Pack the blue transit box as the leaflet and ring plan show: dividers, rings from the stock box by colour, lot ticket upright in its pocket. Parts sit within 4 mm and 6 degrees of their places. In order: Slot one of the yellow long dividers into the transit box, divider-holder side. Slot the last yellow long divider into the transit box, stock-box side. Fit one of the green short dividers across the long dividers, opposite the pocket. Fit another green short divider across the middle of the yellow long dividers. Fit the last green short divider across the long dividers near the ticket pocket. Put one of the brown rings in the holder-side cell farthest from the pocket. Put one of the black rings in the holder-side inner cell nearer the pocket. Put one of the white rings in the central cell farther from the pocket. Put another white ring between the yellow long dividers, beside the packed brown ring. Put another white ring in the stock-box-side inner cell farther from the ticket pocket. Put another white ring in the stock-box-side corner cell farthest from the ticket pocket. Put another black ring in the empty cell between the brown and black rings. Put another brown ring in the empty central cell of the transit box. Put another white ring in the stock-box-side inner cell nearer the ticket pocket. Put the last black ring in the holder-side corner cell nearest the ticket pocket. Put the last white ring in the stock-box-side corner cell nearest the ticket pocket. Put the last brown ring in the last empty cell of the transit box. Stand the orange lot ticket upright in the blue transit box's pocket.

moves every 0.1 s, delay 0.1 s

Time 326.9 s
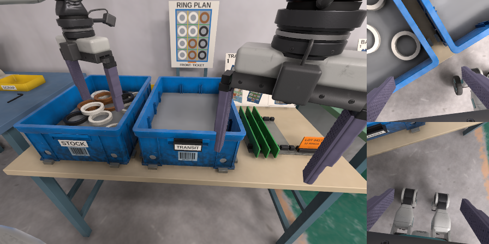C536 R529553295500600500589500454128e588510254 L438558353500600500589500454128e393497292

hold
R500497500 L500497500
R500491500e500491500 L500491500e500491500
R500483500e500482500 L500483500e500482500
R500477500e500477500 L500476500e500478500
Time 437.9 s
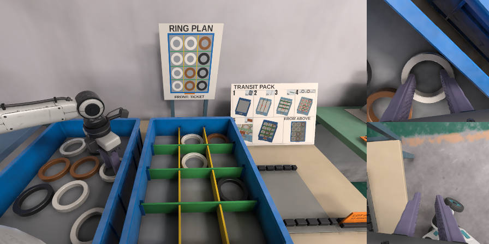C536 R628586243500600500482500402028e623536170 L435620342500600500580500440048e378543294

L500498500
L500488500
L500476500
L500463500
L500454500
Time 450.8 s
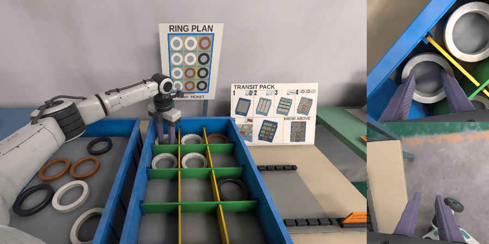C536 R628586243500600500482500402028e623536170 L478621378500600499580500440048e427554324

L500500500500500500488
hold
hold
hold
hold
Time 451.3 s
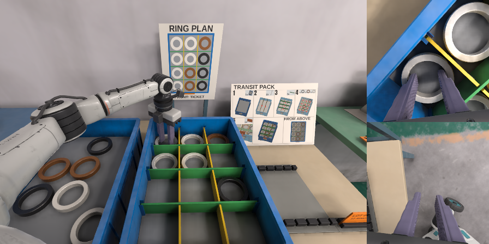C536 R628586243500600500482500402028e623536170 L479621378500600499580500440040e427554324

hold
L500498500
L500489500
L500478500
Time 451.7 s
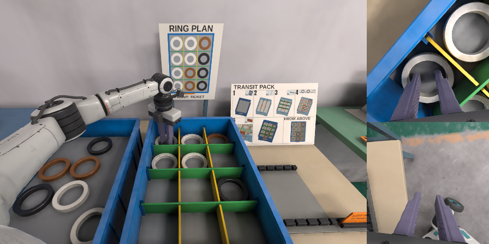C536 R628586243500600500482500402028e623536170 L478620378500600499580500440028e427554324

L500465500
L498457500
L490455499
L479460498
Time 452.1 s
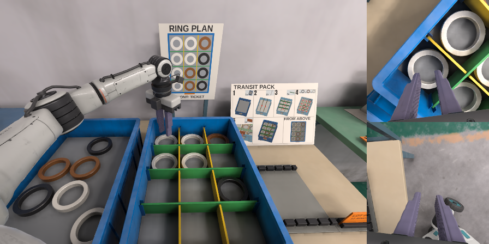C536 R628586243500600500482500402028e623536170 L478604378500600500580500440028e426548324

L466471498
L456483497e466491490
L451492496
L450498497
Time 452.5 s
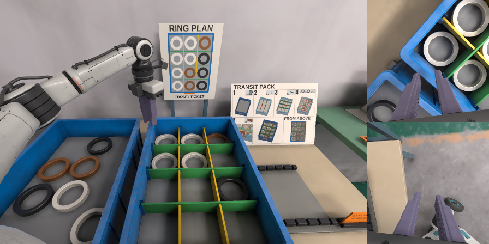C536 R628586243500600500482500402028e623536170 L462592376500600500580500440028e416543322

L451505497
L451510497
L453516497
L455521497
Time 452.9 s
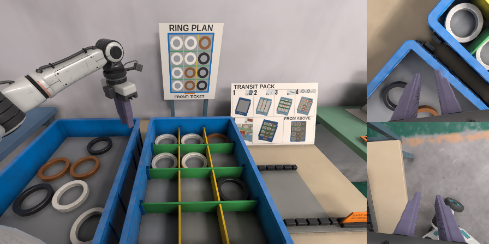C536 R628586243500600500482500402028e623536170 L440595375500600500580500440028e401543315

L456525497
L457526497
L459525497
L461523498
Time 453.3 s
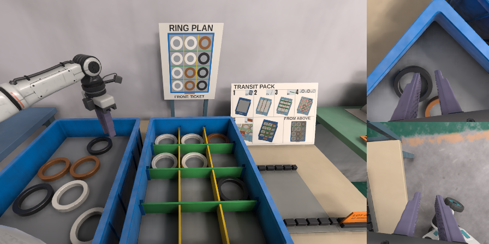C536 R628586243500600500482500402028e623536170 L421606373500600499580499440028e390545307

L469518498501500500500
L479512499
L490506499
L497502500
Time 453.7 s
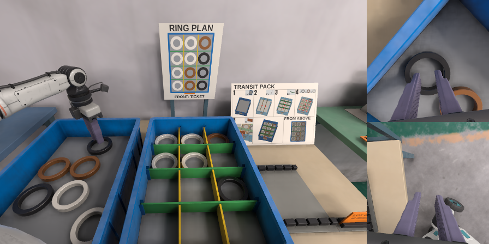C536 R628586243500600500482500402028e623536170 L409613373500600500580500439028e385545302

hold
hold
L500508500
L501515500
L500518499499500501500
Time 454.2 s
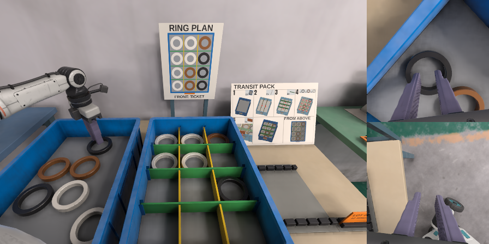C536 R628586243500600500482500402028e623536170 L409614373500600500580500439028e385545301

L500515500
L500509500
hold
hold
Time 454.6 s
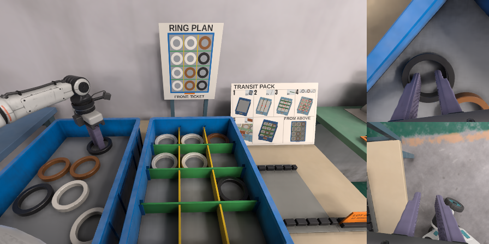C536 R628586243500600500482500402028e623536170 L409620372499600499580500439028e386547302

hold
L500500500500500500524
hold
hold
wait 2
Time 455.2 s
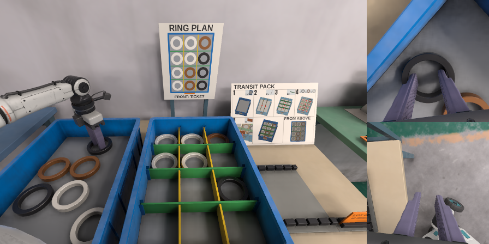C536 R628586243500600500482500402028e623536170 L409620372499600499580500439040e385547302

hold
L501494500
L503484500
L511474498e499490500
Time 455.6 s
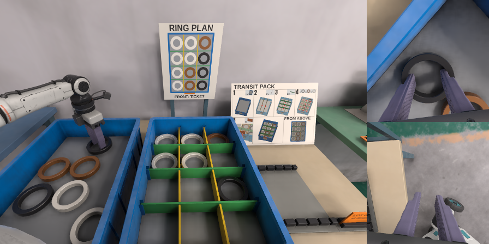C536 R628586243500600500482500402028e623536170 L409620372499600499580500439049e385547302

L523470495e503492504
L534469494
L539469493
L541468493
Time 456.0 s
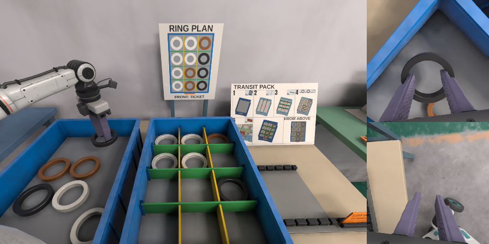C536 R628586243500600500482500402028e623536170 L420606370499600500580500439049e387544303

L542470492
L544475492
L547483492
L550491491
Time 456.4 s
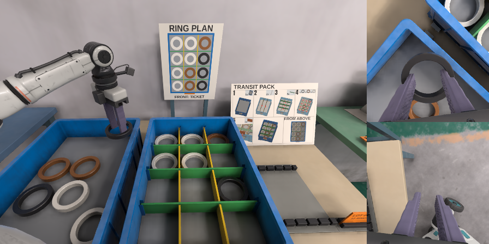C536 R628586243500600500482500402028e623536170 L439594367499600500580501440049e393543309

L552496490e526500517
L551499490e527500516
L551500491e530500516
L551500491
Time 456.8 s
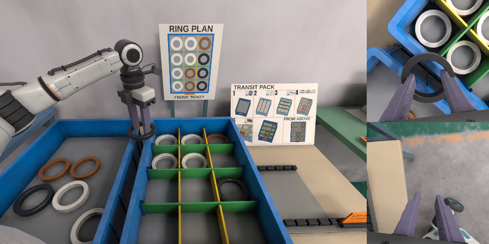C536 R628586243500600500482500402028e623536170 L462593363499600499580500439049e404544317

L552500490
L551500490
L551500491
L552500491
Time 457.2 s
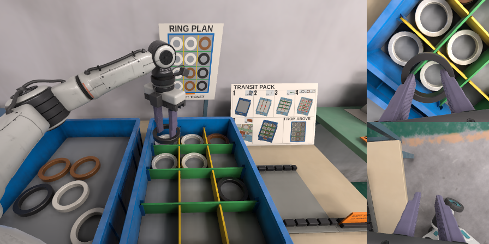C536 R628586243500600500482500402028e623536170 L484593359499600499580500440049e420545323

L552500491
L551500491e542496504
L551500490e545494502
L551501490e546495499
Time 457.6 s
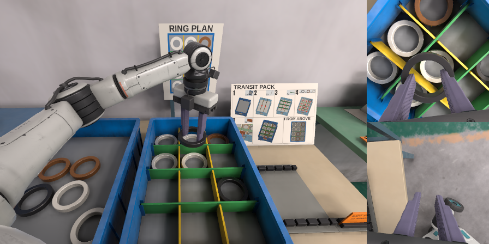C536 R628586243500600500482500402028e623536170 L507593355499600499580500440049e439544326

L551504490
L547512492
L540522493
L528527495
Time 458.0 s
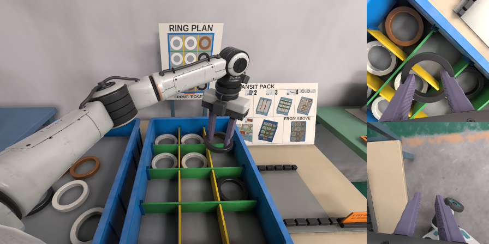C536 R628586243500600500482500402028e623536170 L528597351499600499580500440049e459543325

L514525497
L504518499
L501508500
hold
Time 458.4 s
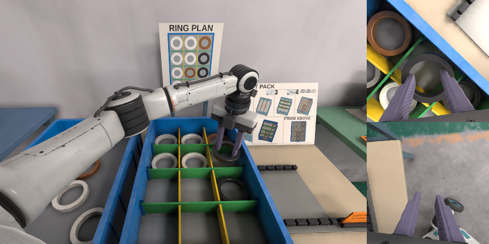C536 R628586243500600500482500402028e623536170 L534606350499600499580500439049e466547322

hold
hold
L499508500
L499517500500501501500
L499525501
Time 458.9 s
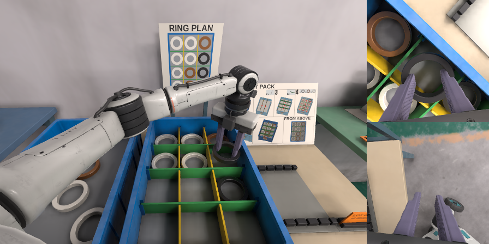C536 R628586243500600500482500402028e623536170 L534607350500600499580500439049e466548322

L500527500500500500500
L500524500
L500517500
L500508500e499500500
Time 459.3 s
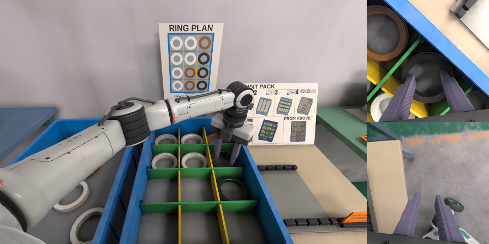C536 R628586243500600500482500402028e623536170 L534618350499600499579501439049e466554321

hold
hold
L500500500
L500500500500500500490
L500500500500500500490
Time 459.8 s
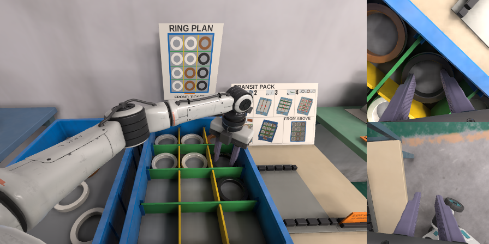C536 R628586243500600500482500402028e623536170 L534621350499600499579501439049e466554321

L500500500500500500490
hold
L500500500500500500490
hold
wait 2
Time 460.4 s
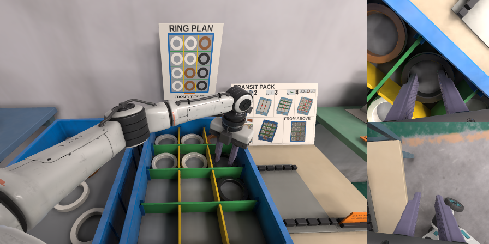C536 R628586243500600500482500402028e623536170 L534621350499600499579500439039e466554321

hold
hold
L500498500
L500488500
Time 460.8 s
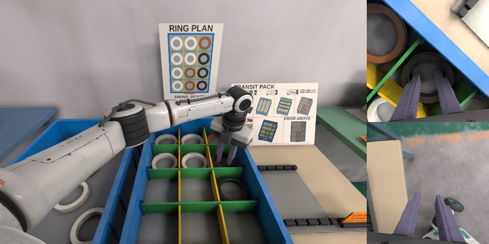C536 R628586243500600500482500402028e623536170 L534621350499600499579500439029e466554321

L499476500
L496467500
L490462499
L477463499
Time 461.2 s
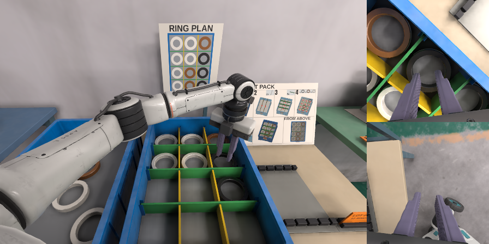C536 R628586243500600500482500402028e623536170 L533609350499600499579500439029e465550322

L465468499
L456474499
L452480498e451488506
L449488498e448486503
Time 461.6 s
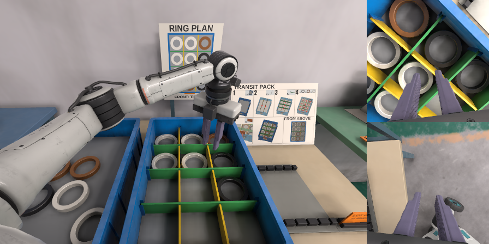C536 R628586243500600500482500402028e623536170 L520597350499600500579501439029e451546326

L447494498e449492499
Re499498500 L446498497
L446499497
L446500498
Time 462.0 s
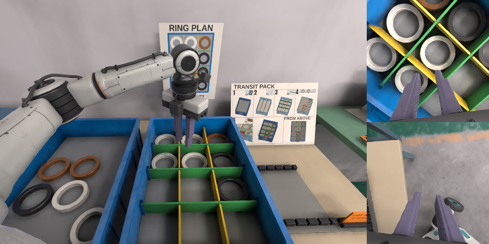C536 R628586243500600500482500402028e623536170 L494593348499600500579501439029e428542325

L446501498
L447501498
L447500498
L446500498
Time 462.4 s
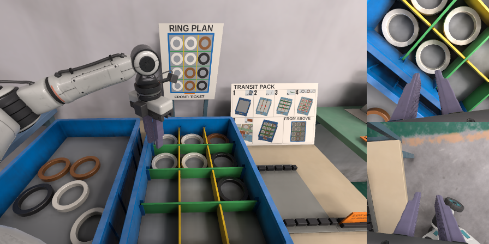C536 R628586243500600500482500402028e623535170 L474593348499600500579500439029e407543318

L446500498500500500500
L447502498
L448505498
L449510498
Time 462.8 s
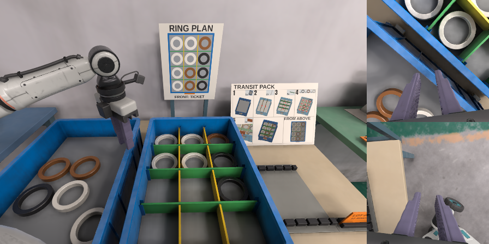C536 R628586243500600500482500402028e623535170 L447594347500600500579500439029e389542306

L449515498
L451519498
L453523498
L455526498
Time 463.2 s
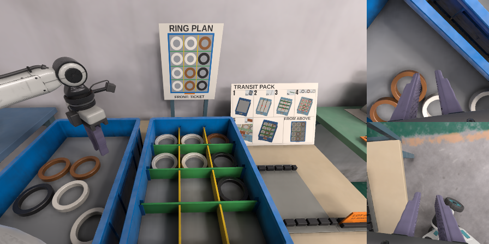C536 R628586243500600500482500402028e623535170 L425601345500600500579500439029e377539291

L459527499
L468522499
L478515499
L489507499
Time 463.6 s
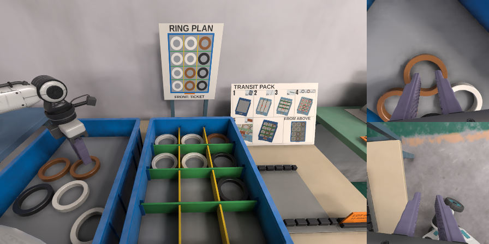C536 R628586243500600500482500402028e623535170 L409611345500600500579500439029e371536282

L496502500
hold
hold
L501508500
L502516499
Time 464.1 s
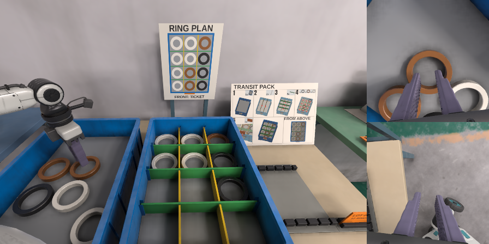C536 R628586243500600500482500402028e623535170 L407613345499600500579500439029e371536280

L501519499
L501516500
L501509500501499499500
hold
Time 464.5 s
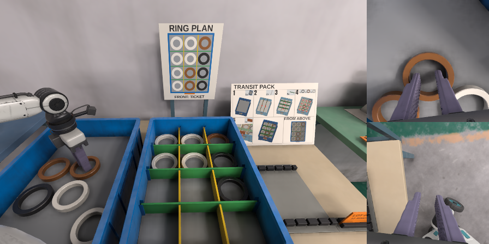C536 R628586243500600500482500402028e623535170 L408620345499600500579500439029e371536281

L500500499500500500500
L500500500
hold
L500500500500500500523
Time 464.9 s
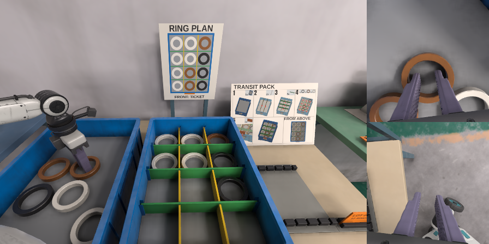C536 R628586243500600500482500402028e623535170 L408620344500600500580500440029e371536281

hold
L500500500
hold
hold
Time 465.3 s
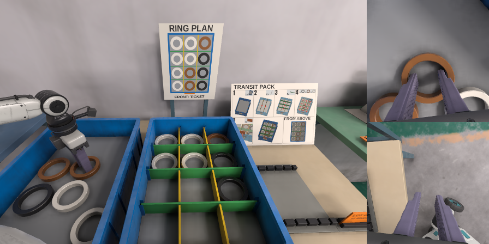C536 R628586243500600500482500402028e623535170 L408620344500600500580500439039e371536281

hold
L500498500
L501489500
L505478499
L516470496
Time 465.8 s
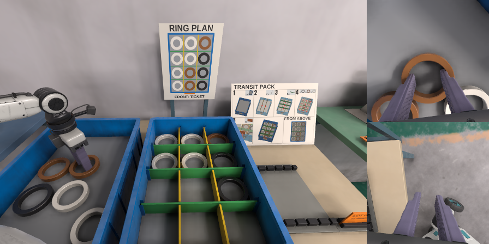C536 R628586243500600500482500402028e623535169 L408617344500600500580500440048e371536281

L527466494
L534466492
L538467491
L541471490
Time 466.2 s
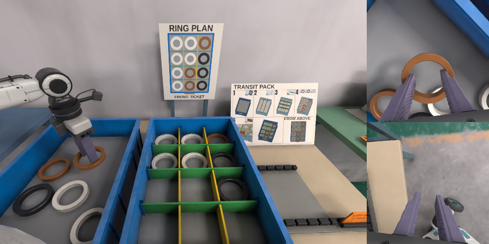C536 R628586243500600500482500402028e623535170 L420603341500600500580501440048e372536283

L544476490
L547482489
L549488488e521506531
L549493488e526504532
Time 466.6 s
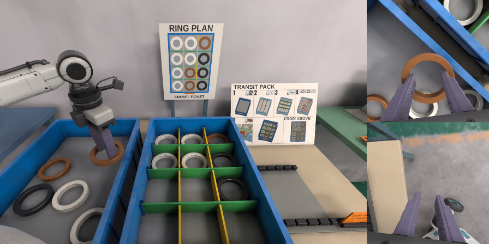C536 R628586243500600500482500402028e623535170 L440594337499600500580501440048e378540294

L550497488
L550499488
L550500488
L550500488
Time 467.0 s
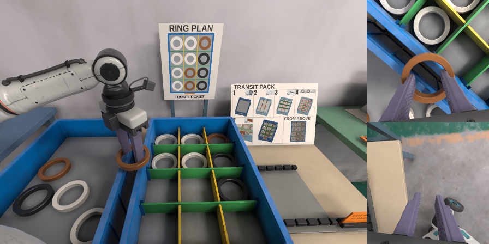C536 R628586243500600500482500402028e623535170 L462592332499600500580501440048e391542308

L551500488
L551499488e543501523
L550500488e543495519
L549502488e544491516
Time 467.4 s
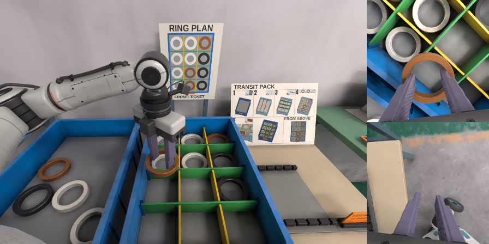C536 R628586243500600500482500402028e623535170 L484593327499600500580501440048e410544320

L548507488e543494512
Re500500500 L543517490e539505509
L535525492
L520527495
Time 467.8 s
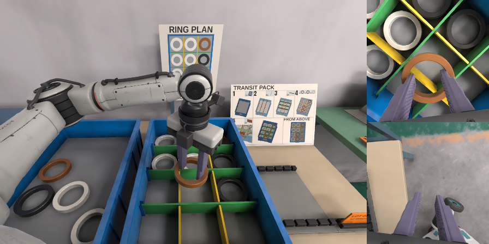C536 R628587243500600500482500402028e622535169 L502597322499600500580501440048e429544325

L509521498
L502512500501500499500
L500503500
hold
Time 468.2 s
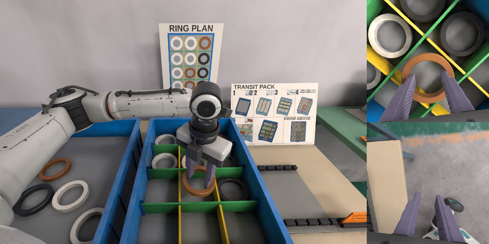C536 R628586243500600500482500402028e623535169 L508606321500600500580501440048e434548326

hold
L499508500
L499518500
L500525500499500500500
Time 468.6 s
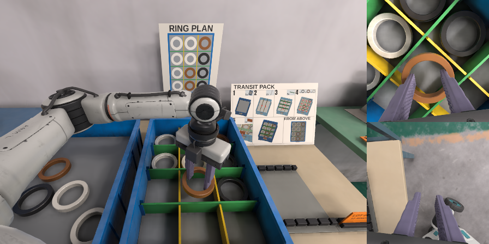C536 R628586243500600500482500402028e623535169 L508607321500600501580501440048e434548326

L500528500
L500524499
L499517499
L500508500
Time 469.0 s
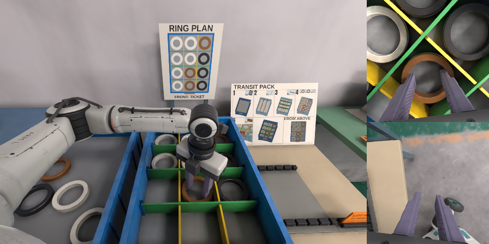C536 R628586243500600500482500402028e623535169 L508619321500600500580500440048e433554325

hold
hold
L500500500500501500490
L500500500500501500490
L500500500500500500490
